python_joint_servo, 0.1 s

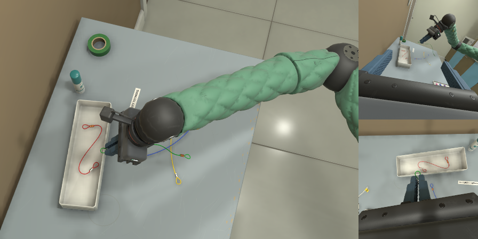R joints 73 60 -57 108 -109 79 28, 846 -358 1030, 54 15 -83, 27 -96 0, 5. L joints 68 33 -53 85 136 -54 128, 893 10 1097, -1 -100 -7, -99 0 14, 110. Torso joints 558. Camera 600 14 2251, 9 -37 -93, -97 -26 1
right.servo_j([1.274, 1.042, -0.988, 1.880, -1.910, 1.386, 0.491])
right.gripper.move(0.005)
left.servo_j([1.188, 0.574, -0.931, 1.492, 2.370, -0.936, 2.229])
left.gripper.move(0.110)
torso.move(0.558)

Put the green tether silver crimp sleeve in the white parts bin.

right.servo_j([1.268, 1.025, -0.974, 1.823, -1.818, 1.342, 0.293])
right.gripper.move(0.000)
